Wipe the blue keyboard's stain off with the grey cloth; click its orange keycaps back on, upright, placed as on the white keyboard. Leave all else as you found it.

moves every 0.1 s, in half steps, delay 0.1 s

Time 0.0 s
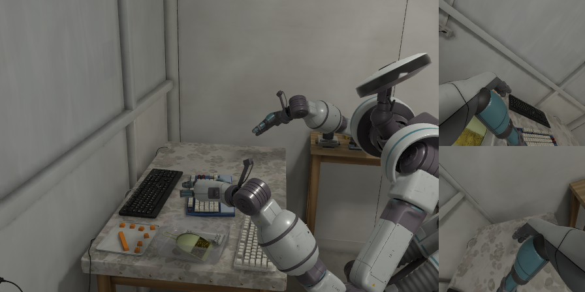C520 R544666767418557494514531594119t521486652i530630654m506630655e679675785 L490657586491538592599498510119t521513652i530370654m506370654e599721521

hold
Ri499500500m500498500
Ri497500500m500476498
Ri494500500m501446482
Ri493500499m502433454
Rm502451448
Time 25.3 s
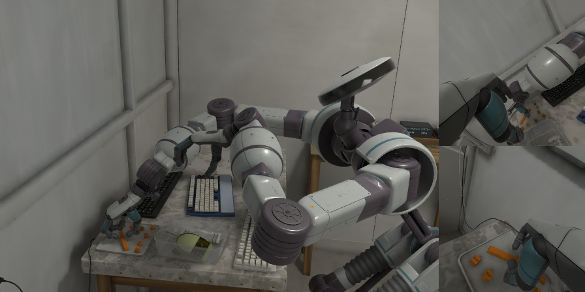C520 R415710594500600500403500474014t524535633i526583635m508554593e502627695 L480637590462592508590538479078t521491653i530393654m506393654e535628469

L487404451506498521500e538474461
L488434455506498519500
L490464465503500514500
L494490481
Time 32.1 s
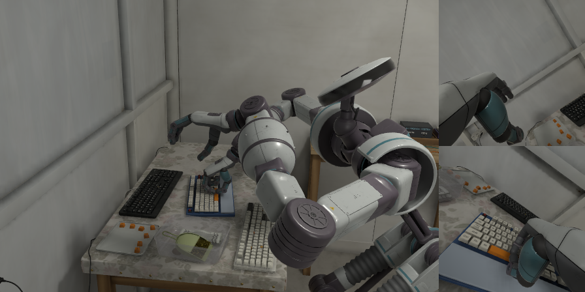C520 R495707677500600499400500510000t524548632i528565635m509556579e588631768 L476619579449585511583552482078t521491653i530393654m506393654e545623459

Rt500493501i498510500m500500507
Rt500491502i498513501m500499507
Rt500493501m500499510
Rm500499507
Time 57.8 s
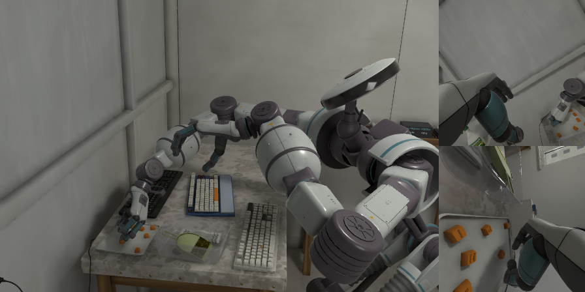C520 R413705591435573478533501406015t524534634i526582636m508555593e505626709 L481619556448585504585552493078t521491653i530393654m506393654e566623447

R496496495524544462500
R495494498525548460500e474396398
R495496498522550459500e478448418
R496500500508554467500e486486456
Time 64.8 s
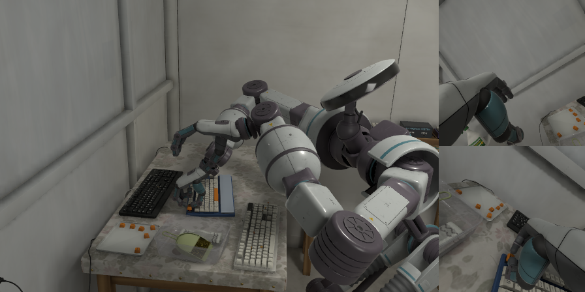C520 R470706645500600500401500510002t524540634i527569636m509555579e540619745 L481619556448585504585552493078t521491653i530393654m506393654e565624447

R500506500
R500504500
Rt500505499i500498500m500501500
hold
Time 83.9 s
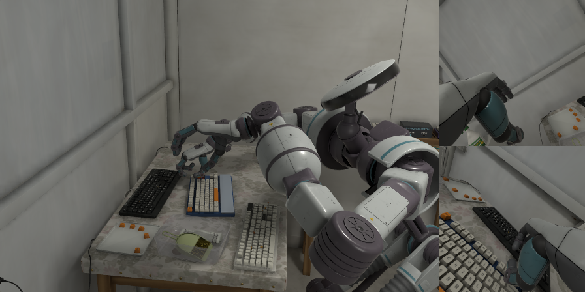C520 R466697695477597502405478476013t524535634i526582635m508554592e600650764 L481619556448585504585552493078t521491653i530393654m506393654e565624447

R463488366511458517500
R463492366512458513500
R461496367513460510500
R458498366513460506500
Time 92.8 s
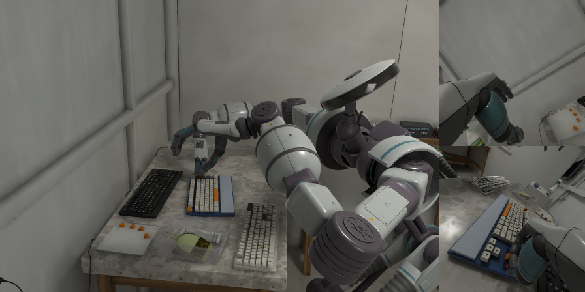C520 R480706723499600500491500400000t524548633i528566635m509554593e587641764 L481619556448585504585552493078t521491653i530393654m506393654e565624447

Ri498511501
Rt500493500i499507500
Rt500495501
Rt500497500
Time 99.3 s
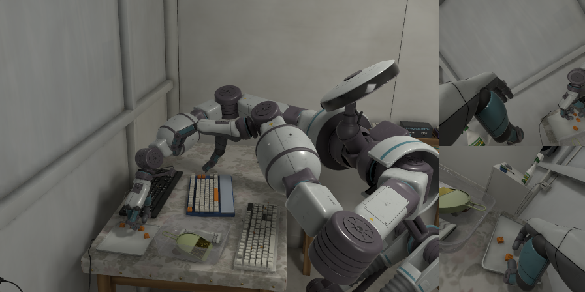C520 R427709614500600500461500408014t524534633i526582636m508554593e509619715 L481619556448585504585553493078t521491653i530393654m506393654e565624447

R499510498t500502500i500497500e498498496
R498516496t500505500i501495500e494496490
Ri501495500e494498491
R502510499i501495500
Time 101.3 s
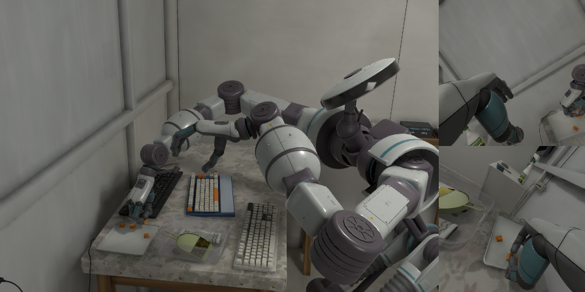C520 R429705619494600501454498411001t524541633i527570636m508554584e513614719 L481619556448585504585552493078t521491653i530393654m506393654e566623447

R557460602501530528500e612496610
R555472603498530527500m500501497
R554480607497532525500
R555482614495536524500
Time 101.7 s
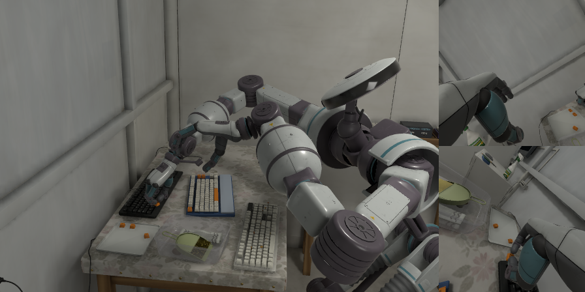C520 R440697640476597503438487423001t524541633i527570636m508555580e534612740 L481619556448585505585553493078t521491653i530393654m506393654e566623447

R558486621493536520500
R557488626492536516500
R556490626489538511500
R556496626489538505500e651586542
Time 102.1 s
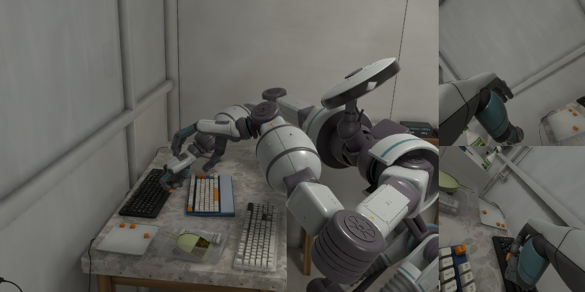C520 R451694664464593505423474441002t524541633i527570636m508555579e564629758 L481619556448585505585553493078t521491653i530393654m506393654e566623447

R556498626487538499500
R554500629486536493500
R553502630486538486500
R552506628487538479500
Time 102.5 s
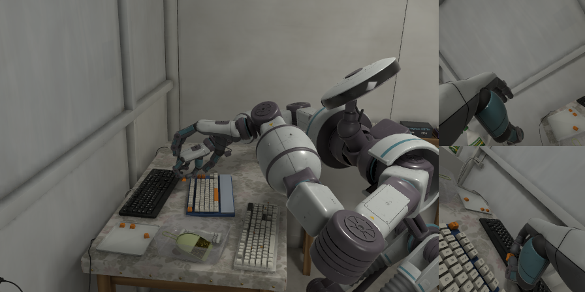C520 R462693690467594504411470466002t524541633i527570636m508555579e593646764 L481619556448585504585553493078t521491653i530393654m506393654e566623447

R550512629489538474500e579524498
R549518627490538470500
R546524624491536467500
R542530615492534469500
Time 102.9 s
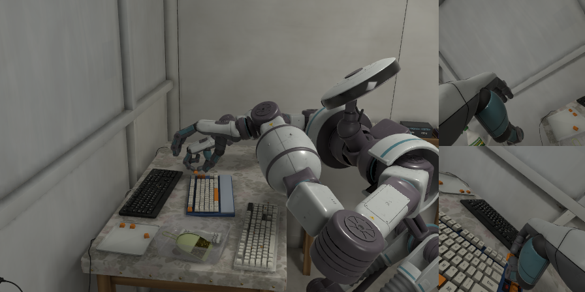C520 R474696715484599502401485493002t524541633i527570636m508555579e611653764 L481619556448585504585553493078t521491653i530393654m506393654e566623447

R531536587495526476500
R519538553498516484500
R507526523501508491500
R501510508502502495500
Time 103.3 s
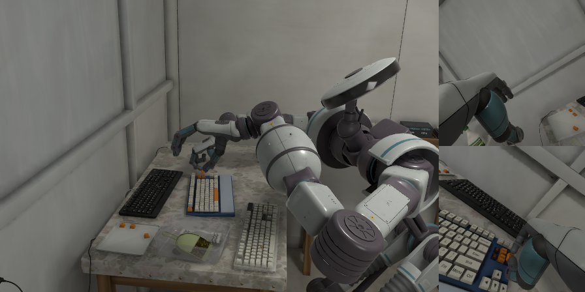C520 R480703730499600499400499509002t524541633i527570636m508555579e617655763 L481619556448585504585553493078t521491653i530393654m506393654e566623447

hold
hold
hold
R500506500
R499510498e501494502
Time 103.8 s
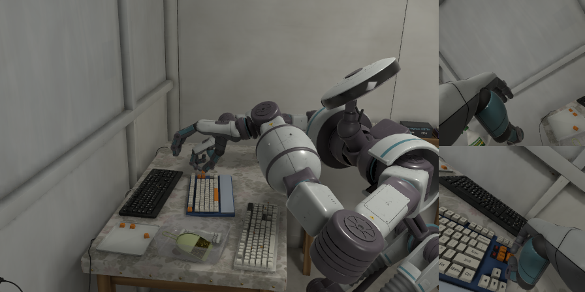C520 R480703731500600500400500510002t524541633i527570636m508555579e616655763 L481619556448585504585552493078t521491653i530393654m506393654e566623447

R500512500e498494501
R500510500e498494501
R500510500
R500508500
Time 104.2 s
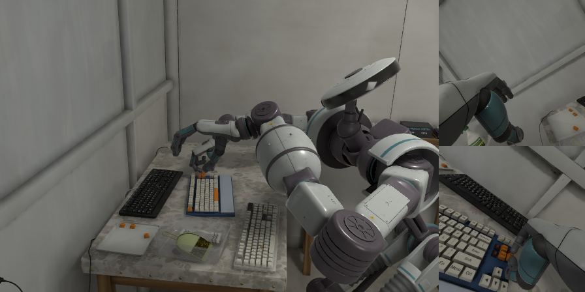C520 R480706731500600500400500509002t524541633i527570636m508555579e616654763 L481619556448585504585553493078t521491653i530393654m506393654e566623447

R498506501
Rt500504499i501496498m500500499
hold
Rt500502500
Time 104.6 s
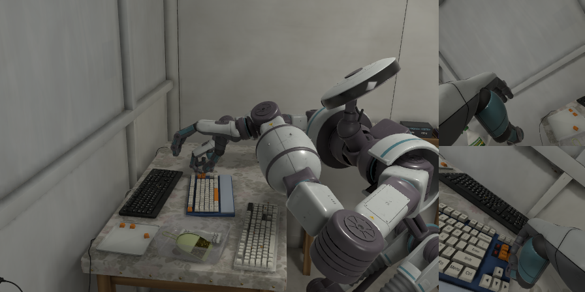C520 R480707731500600500400500509000t525545631i528567634m508555579e616654763 L481619556448585504585552493078t521491653i530393654m506393654e566623447

Ri500497499
hold
R500500500t500501500
Ri501496499
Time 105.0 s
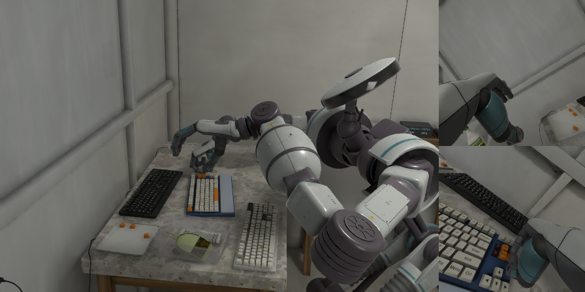C520 R480707731500600500400500509000t525546631i528566634m508555578e616654763 L481619556448585504585552493078t521491653i530393654m506393654e566623447

Rt500501500
Rt500502500
hold
R500500500i500496499
hold
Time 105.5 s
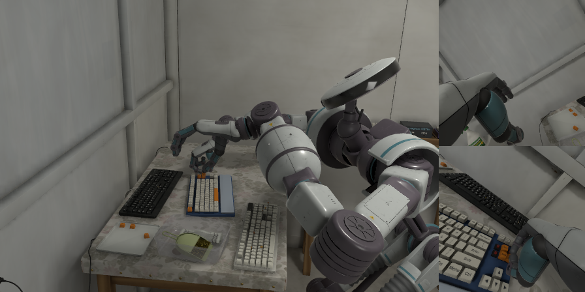C520 R480707731500600500400500509000t525548632i528565635m508555578e616654763 L481619556448585504585552493078t521491653i530393654m506393654e566623447

Rt500502500
Ri501496498
hold
Rt500501499i500497498m500500501
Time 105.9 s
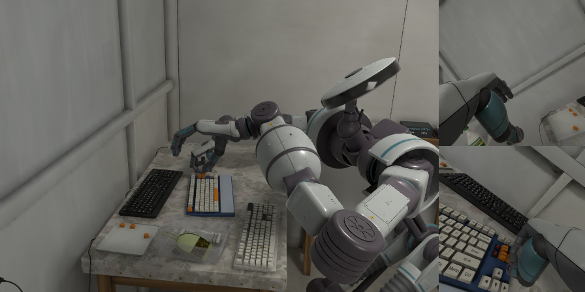C520 R480707731500600500400500509000t525548632i528565635m508555578e616654763 L481619556448585504585552493078t521491653i530393654m506393654e566623447

R502502499t500497500i500504499m500499506
R504502498t500492501i499511500m500498510
Rt500491501i499513500m500499507
Rt500491502m500501508
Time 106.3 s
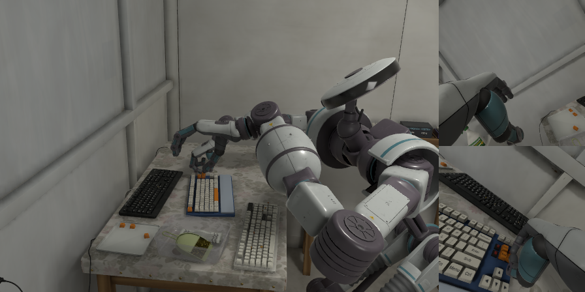C520 R480707731500600500400500509000t524546632i528569634m509554584e616654763 L481619556448585504585552493078t521491653i530393654m506393654e566623447

Rt500493501i499504500m500501506
hold
Rt500497501
Rt500500501
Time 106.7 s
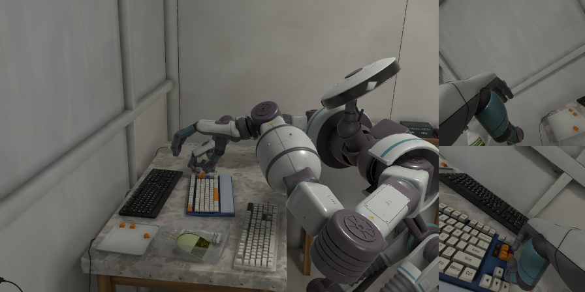C520 R480707731500600500400500509009t524537633i526578635m509554592e616654763 L481619556448585504585552493078t521491653i530393654m506393654e566623447

Rt500502500
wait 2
R501498502
R503492501
R504492500
hold
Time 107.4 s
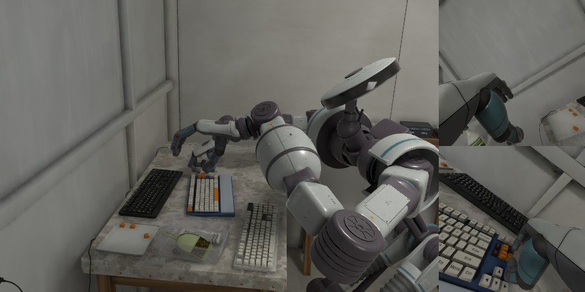C520 R480706731500600500400500509008t524538633i526578635m509554593e616654763 L481619556448585504585552493078t521491653i530393654m506393654e566623447

hold
R500500500
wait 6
Rt499503500i500497501
R500498500t500504500i501496501
R498498501t500504500i501495500
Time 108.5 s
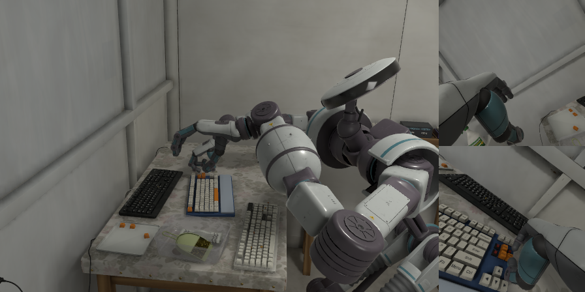C520 R481706731500600500400500509008t524538633i526578635m509554593e617654763 L481619556448585504585552493078t521491653i530393654m506393654e566623447

Rt500504500i501494500
Ri500495500
Rt500503500i500495500
Rt500503500i500495500
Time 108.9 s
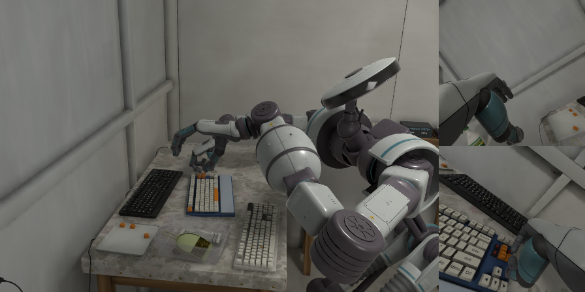C520 R481705731500600500400500509000t524543634i527571636m509554593e616654763 L481619556448585504585552493078t521491653i530393654m506393654e566623447

Rt500504500i501495500
R500506500t500504500
R500510500t500505500
R500514500t500505500
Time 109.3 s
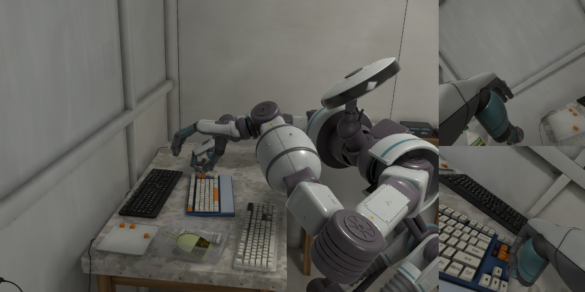C520 R481706731500600500400500509000t524547634i528566636m509554593e616654763 L481619556448585504585552493078t521491653i530393654m506393654e566623447

R500516500t500503498i500496498m500500499
R500518500t502509495i502491495m500500496
R501522502t503514491i503486491
R501522502t503515492i503486492m500500496
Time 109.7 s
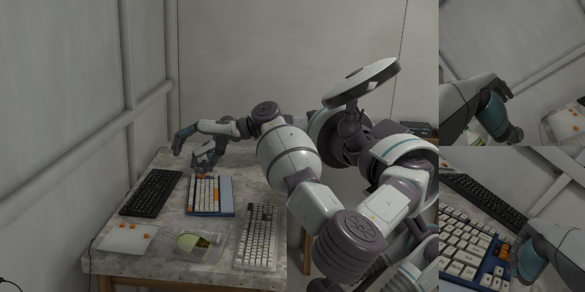C520 R480707731500600500400500509000t524549633i528564634m509555591e616654763 L482619556448585504585553493078t521491653i530393654m506393654e566623447

R503522501m500500496
R501522502m500500496
Rm500500496
Rm500500496
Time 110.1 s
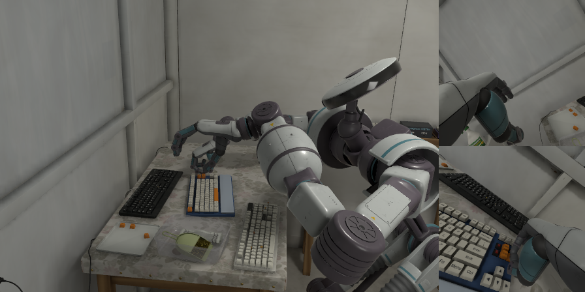C520 R480707731499600500400499509000t523550632i528563633m509555586e617654763 L482619556448585504585553493078t521491653i530393654m506393654e566623447

Rm500500496
Rm500500496
R497502499500500500500t503514493
R494492491501496502500t502507496i501494497m500500501
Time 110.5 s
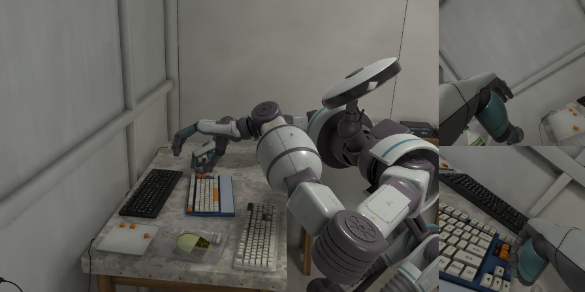C520 R480707731499600500400499509000t523550632i528563633m509555581e617654763 L482619556448585504585553493078t521491653i530393654m506393654e566623447

R489480479502492506500t501494501i499508500m500500505
R477464449506482515500t501486501i498518501m500500511
R463452420507470523500t501485503i498518502
R452456398509462527500t500489501m500500506e461486505
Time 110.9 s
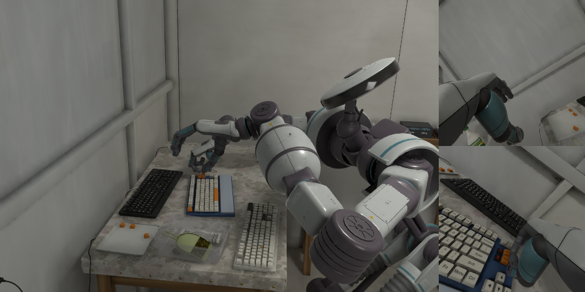C520 R478704726495600501400495503000t524545632i527570634m509554585e615655763 L481619556448585504585552493078t521491653i530393654m506393654e566623447

R447466390511460528500m500500503e448480506
R445478386513460527500m500500502e435474505
R443482385514458524500e422468504
R443486385514458518500e406454502
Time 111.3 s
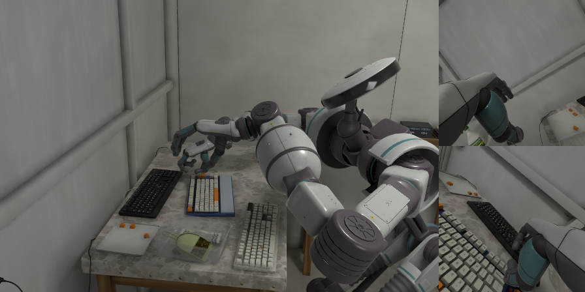C520 R467696705476597505405478476014t524534633i526582636m509554592e605651764 L481619556448585504585552493078t521491653i530393654m506393654e566623447

R441490386514458514500
R439496387515460509500
R438498385515460505500
R436500386513460499500
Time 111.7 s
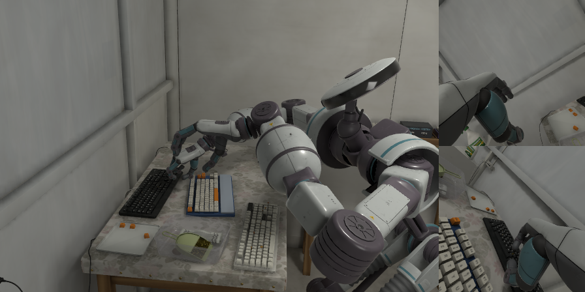C520 R454694682465593507419473448014t524534633i526582636m509554593e584641763 L481619556448585504585552493078t521491653i530393654m506393654e566623447

R436502386512458493500
R435504388513458488500
R435508388511460485500e354420423
R437512392507462480500
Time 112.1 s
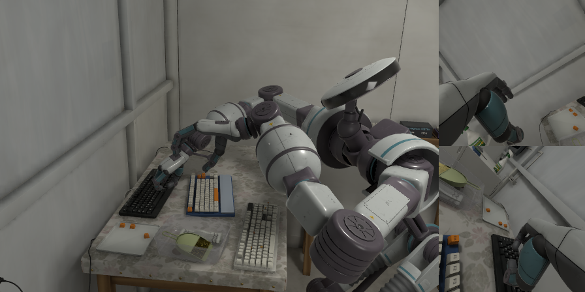C520 R442694659467594506436482425014t524534633i526582636m509554593e555624754 L481619556448585504585552493078t521491653i530393654m506393654e566623447

R439516397505462476500
R438518400505462474500e372470392
R437524398502462473500e376504386
R440536399499464472500
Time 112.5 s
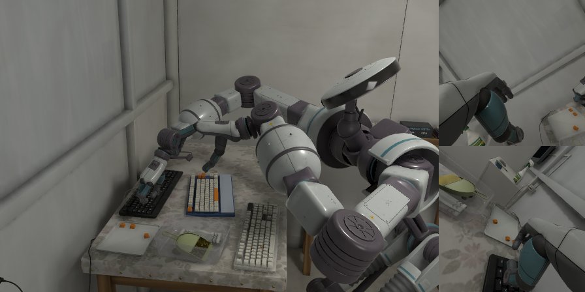C520 R430697638480598504457495410014t524534633i526582636m509554593e528612735 L481619556448585504585552493078t521491653i530393654m506393654e566623447

R445546408498466473500
R461550431496474480500
R477548460497484488500
R490530485498494496500
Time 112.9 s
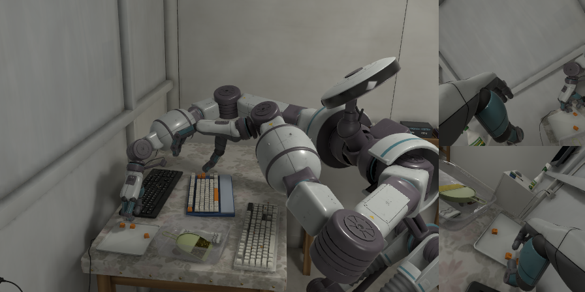C520 R420706619498600501479500402014t524534633i526582636m509555593e507619712 L481619556448585504585552493078t521491653i530393654m506393654e566623447

R498512496
hold
hold
hold
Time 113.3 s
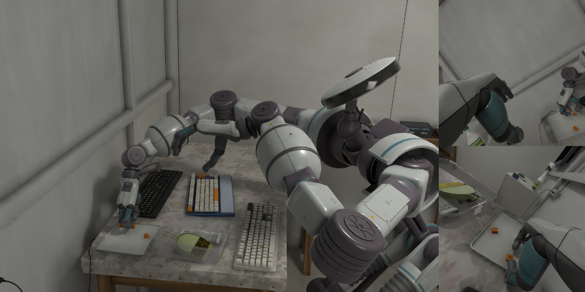C520 R419710618500600500481500402014t524534633i526582636m509554593e505622709 L481619556448585504585553493078t521491653i530393654m506393654e566623447

R498508501t500503500i500497500
R498514501t500505500i500495500
R498512501i500495500
Ri501495500
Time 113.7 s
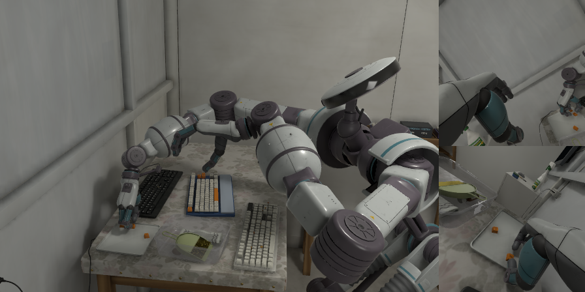C520 R418711618500600500481500402011t524536633i526580636m509554593e505623708 L481619556448585504585553493078t521491653i530393654m506393654e566623447

Ri501495500
Rt500501500i501495500
Rt500503500i500495500
Rt500504500i500495500
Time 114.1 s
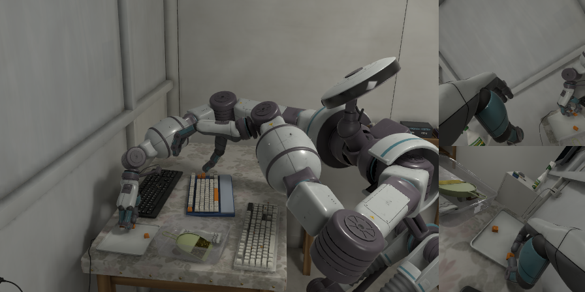C520 R418712618500600500481500402005t524539634i527574636m509554593e505623708 L481619556448585504585553493078t521491653i530393654m506393654e566623447

Rt500504500i500495500
Rt500501500i500497500
Rt500502498i500498498m500500499
Rt501504497i501496497m500500496
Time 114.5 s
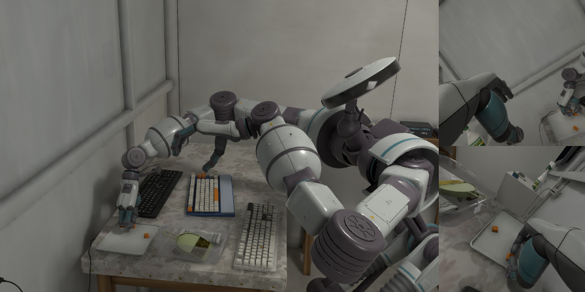C520 R418711618500600500481500402001t524541634i527570637m509554593e505623708 L481619556448585504585553493078t521491653i530393654m506393654e566623447

hold
Rt501506498i501495498m500500496
Rm500500496
R503488503501504502500m500500496
